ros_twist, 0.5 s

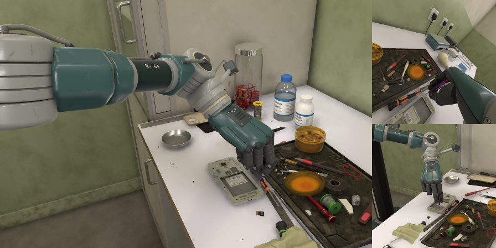R 662 -334 65, 12 -8 -99, 49 -86 13, 0, tips 15 41 124, 24 55 126, 6 53 125, -10 41 62, -21 40 56. Camera 398 -757 447, 26 83 -49, 94 -33 -8

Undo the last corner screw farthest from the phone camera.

twist: {linear: {x: 0.009, y: 0.003, z: 0.001}, angular: {x: 0.01, y: -0.02, z: -1.49}}
gripper: {position: 0.000}
thumb: {thumb_x: 0.000, thumb_y: 0.000, thumb_z: 0.000}
index: {index_x: 0.000, index_y: 0.000, index_z: 0.000}
middle: {middle_x: 0.000, middle_y: 0.000, middle_z: 0.000}
ring: {ring_x: 0.000, ring_y: 0.000, ring_z: 0.000}
little: {little_x: 0.000, little_y: 0.000, little_z: 0.000}
